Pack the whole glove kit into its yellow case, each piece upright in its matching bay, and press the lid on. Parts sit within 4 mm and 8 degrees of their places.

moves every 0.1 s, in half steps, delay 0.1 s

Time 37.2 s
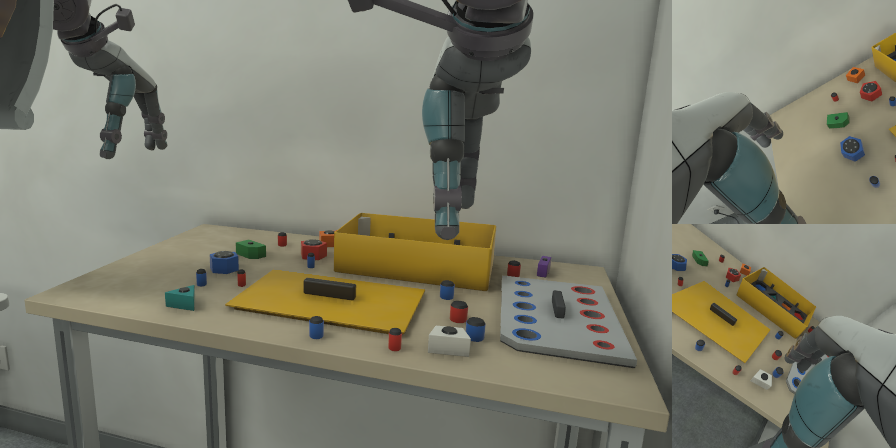C514 R531529384500600501523499597119t521486652i530630654m506630655e515390284 L418526481500600500477500403119t522514652i530370654m506370654e301506444

hold
B504500495
B514499483
B529498466
B542497450
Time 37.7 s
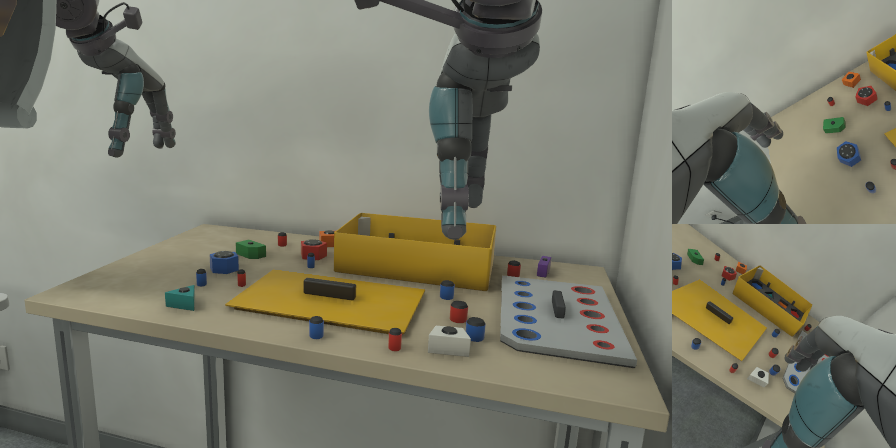C514 R534528382500600502526499596119t521486652i530630654m506630655e515390283 L423525482501600501474501403119t522514652i530370654m506370654e304506447

B553495438
B558494431
B560494429
B556494432
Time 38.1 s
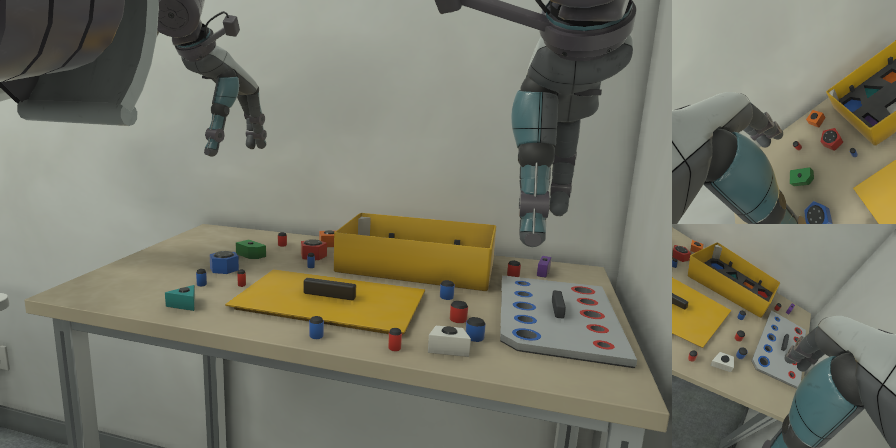C514 R555529377500600501543499590119t521486652i530630654m506630655e518390282 L464526496500600500457500410119t522514652i530370654m506370654e337506479

B549495440
B539496453
B526498468
B512499485
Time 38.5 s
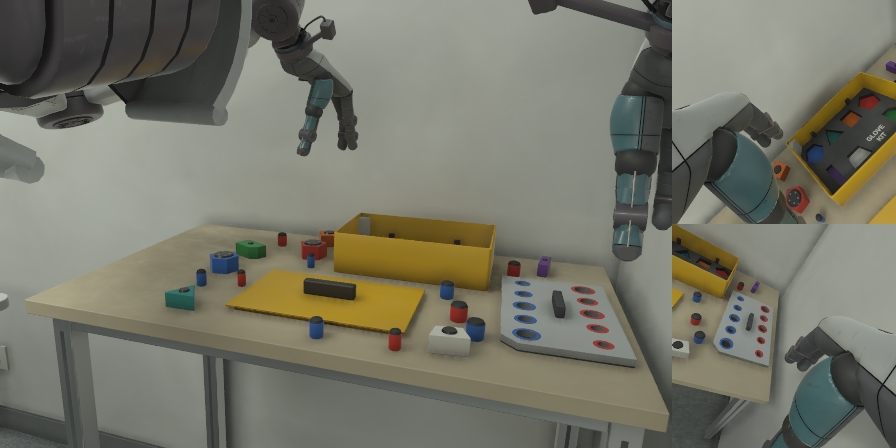C514 R571529369500600501556499583119t521486652i530630654m506630655e520390280 L499526500500600500444500417119t522514652i530370654m506370654e377506506

hold
hold
hold
hold
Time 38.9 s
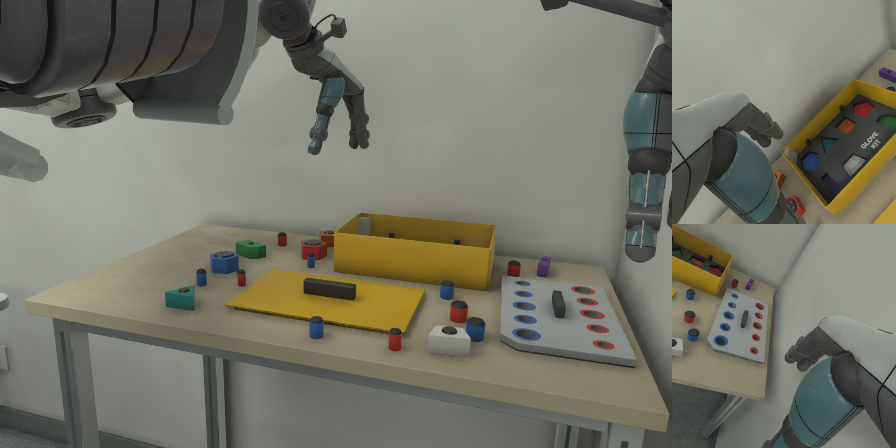C514 R573528366500600501559499581119t521486652i530630654m506630655e520390280 L504525499500600500442500419119t522514652i530370654m506370654e383506509

hold
hold
hold
hold
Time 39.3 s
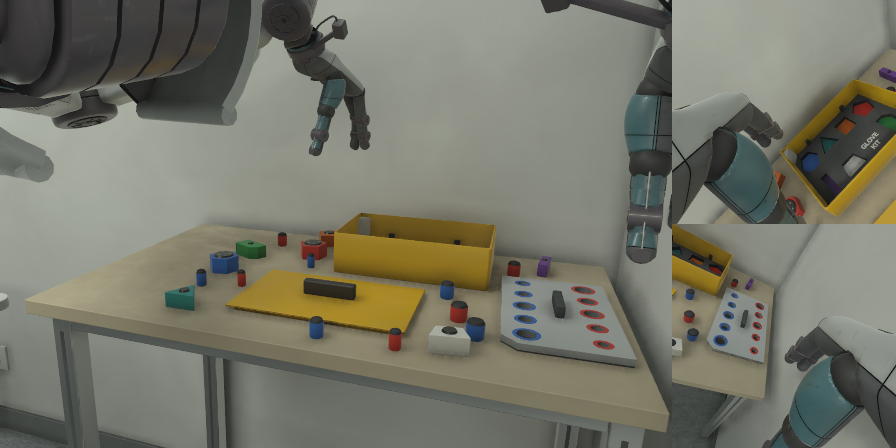C514 R573529367500600501559499581119t521486652i530630654m506630655e520390280 L505526500500600500442500419119t522514652i530370654m506370654e383506509

hold
hold
Lt501495501m500513501
Lt503488503m500516501
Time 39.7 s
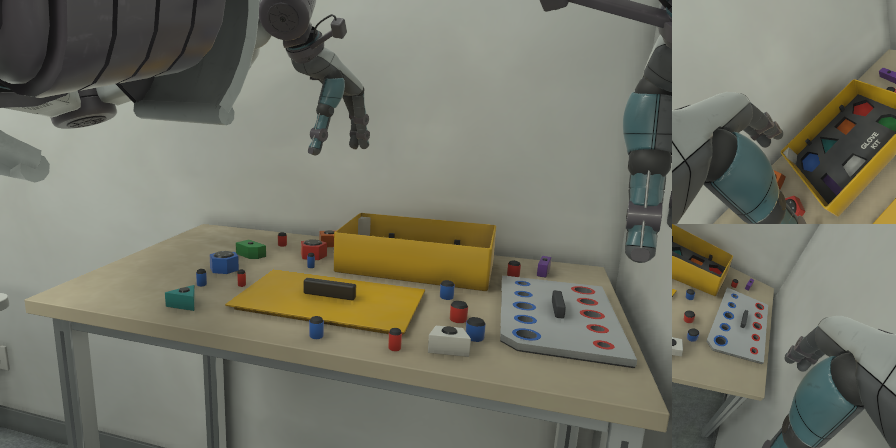C514 R573529367500600501559499581119t521486652i530630654m506630655e520390280 L504526499500600500442500419119t522514652i530370654m506370654e383506509

Lt504476504m499516501
Lt503475503m499516500
Lt502480501m500516499
Lt502485499m501516498
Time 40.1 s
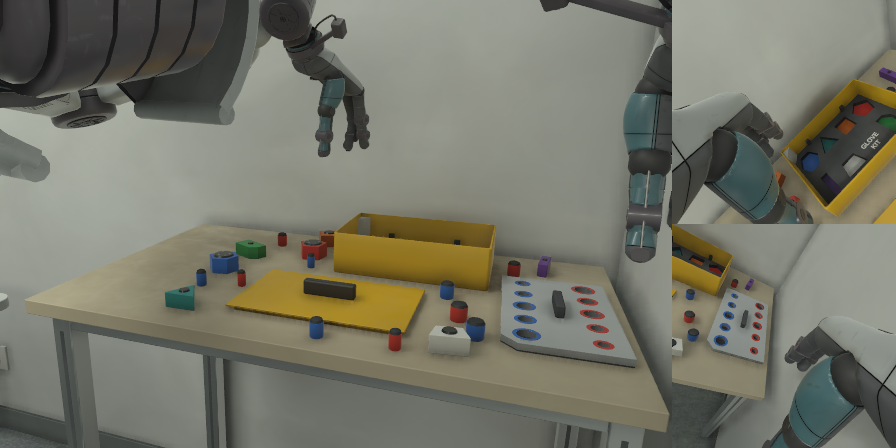C514 R573529367500600501559499581119t521486652i530630654m506630655e520390280 L504526499500600500442500419086t525488656i530370654m505393656e383506509

Lt502489499m501515497
Lt501491498m501515496
Lt501492498m500515495
Lm500514495
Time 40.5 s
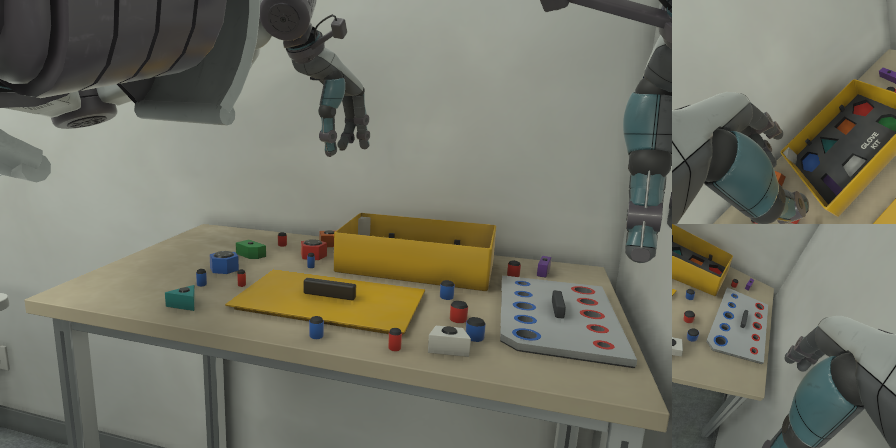C514 R573529367500600501559499581119t521486652i530630654m506630655e520390280 L504526499500600500442500419064t527475655i530370654m506410652e383506509

Lm500514494
Lm501513493
L498502500m501513493
L492506499500498500500m500512492
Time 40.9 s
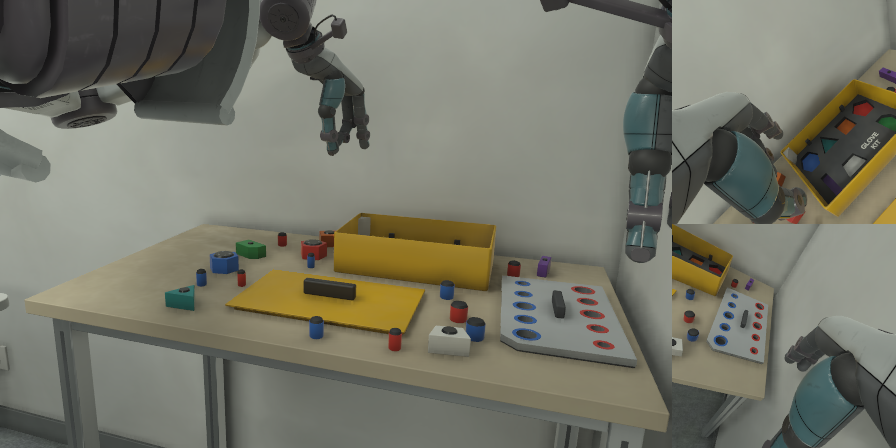C514 R573529367500600501559499581119t521486652i530630654m506630655e520390280 L504526499500600500442500419050t528470653i530370654m506429645e383506509

L480514499500494500500m500511491
L466526497500490500500m500511491
L454536495502488500500m501510490
L440548494502484498500m500509490
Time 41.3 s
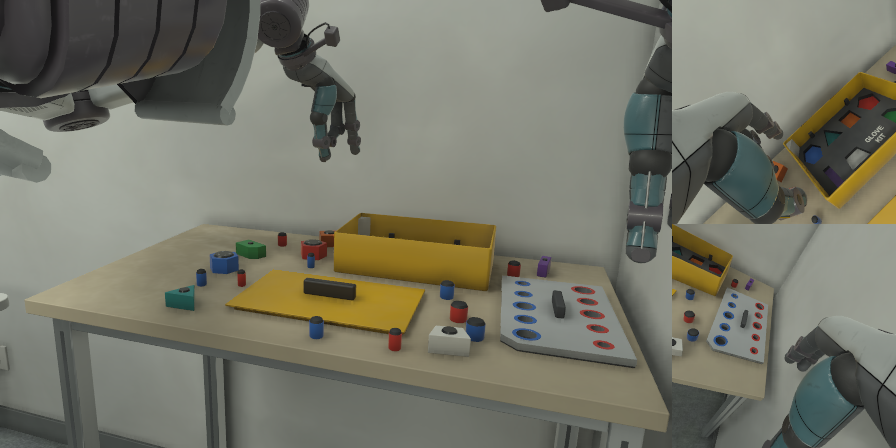C514 R573529367500600501559499581119t521486652i530630654m506630655e520390280 L501529499500600500445501416042t528470653i530370654m507444634e379508509

L428554495502480498500m500509490
L420562492500478500500m500508489e433526487
L418562492502478500500m501507489e431520485
L418564492502478500500m501506489e429520483
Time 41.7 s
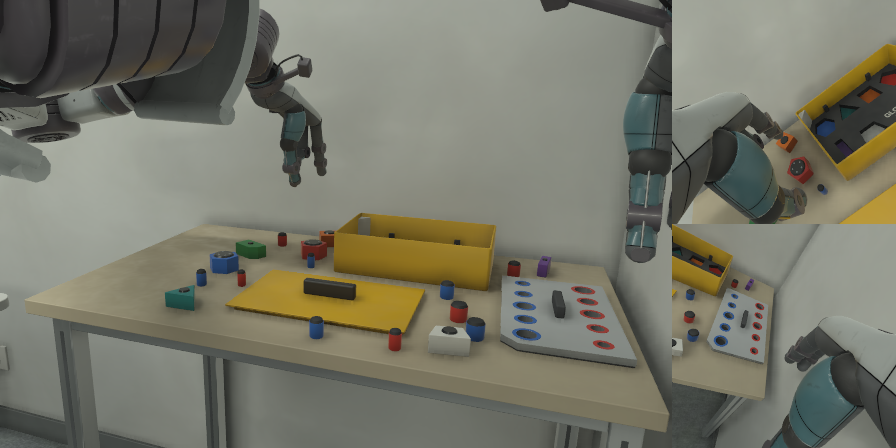C514 R573529367500600501559499581119t521486652i530630654m506630655e520390280 L484541498502600502459502409036t528470653i530370654m507457618e367514507

L418564492502478500500m500504491e429520481
L418566492502478500500m500501493
L418564492502476500500m500500495
L420562492502478500500m500499495
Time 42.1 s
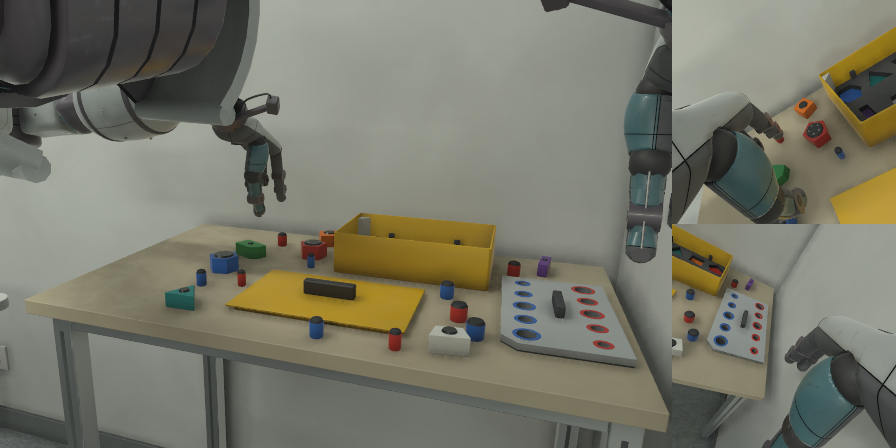C514 R573529367500600501559499581119t521486652i530630654m506630655e520390280 L469553496502600504472504404034t528470653i530370654m508461608e351518503

L424558492502480500500m500499495
L434550495502482502500m500499496
L446542496500484502500m500498496e461502483
L462530497500488502500m500498496e473496490
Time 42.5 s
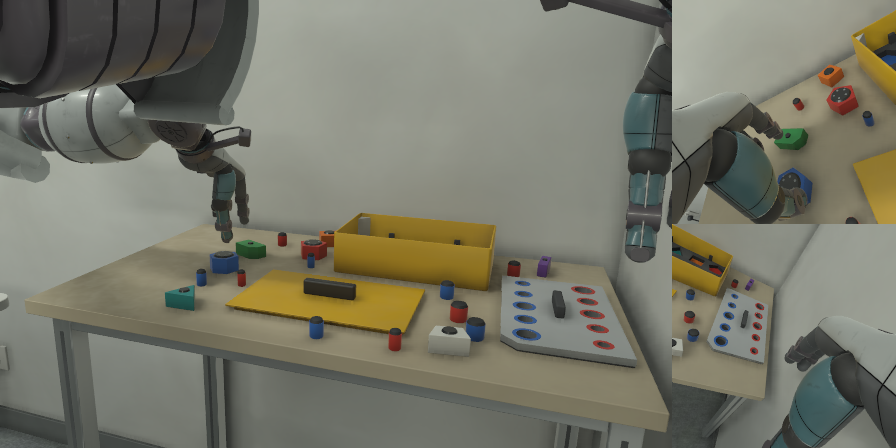C514 R573529367500600501559499581119t521486652i530630654m506630655e520390280 L452566495502600506488506401035t528470653i530370654m508460601e338522497

L476520498500492500500m500498496
L488510497m500498496
hold
L500500500
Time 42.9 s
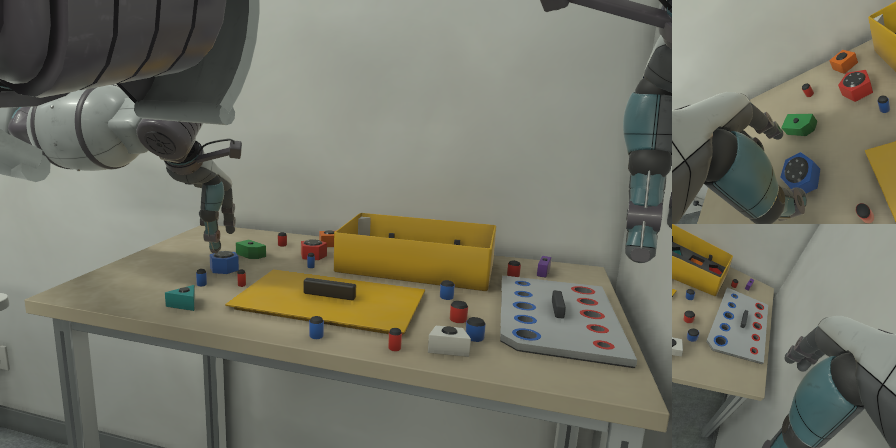C514 R573529367500600501559499581119t521486652i530630654m506630655e520390280 L448570494502600506493506400036t528470653i530370654m508457596e333521495

hold
Lt499503500
Lt500492500
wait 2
Lt500498500
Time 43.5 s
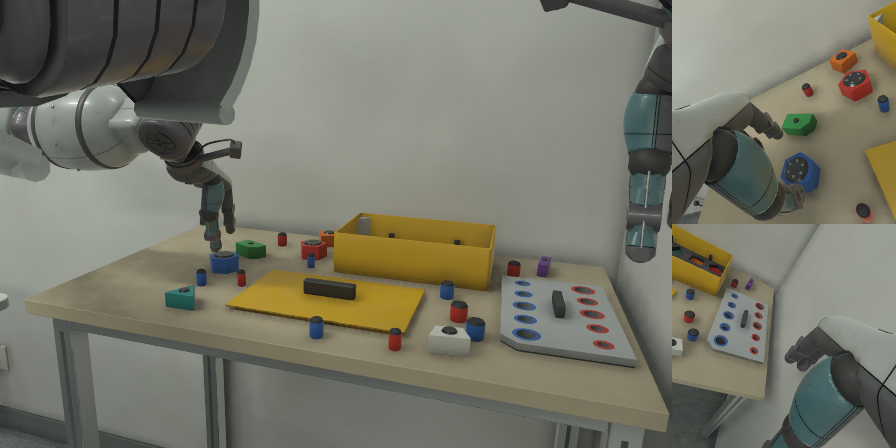C514 R573529367500600501559499581119t521486652i530630654m506630655e520390280 L447570494501600506493506400030t528464653i530370654m508457595e334521495

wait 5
Lt500504500
Lt501500500
hold
Lt500498500
